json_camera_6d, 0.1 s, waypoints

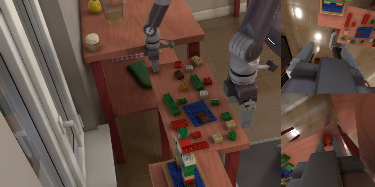R 73 -131 1622, 12 75 65, 6 -66 75, 30. L 285 50 958, 12 75 66, -15 -64 75, 94. Base. Camera 1759, -12 -75 -65
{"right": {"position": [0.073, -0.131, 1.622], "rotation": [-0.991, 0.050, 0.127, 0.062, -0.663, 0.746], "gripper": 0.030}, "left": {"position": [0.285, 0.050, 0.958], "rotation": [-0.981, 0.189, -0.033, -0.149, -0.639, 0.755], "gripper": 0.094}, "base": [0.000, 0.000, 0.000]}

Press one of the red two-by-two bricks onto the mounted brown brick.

{"right": {"position": [0.082, -0.130, 1.596], "rotation": [-0.991, 0.045, 0.122, 0.062, -0.664, 0.746], "gripper": 0.021}, "left": {"position": [0.285, 0.051, 0.958], "rotation": [-0.981, 0.188, -0.034, -0.149, -0.639, 0.754], "gripper": 0.094}, "base": [0.000, 0.000, 0.000]}
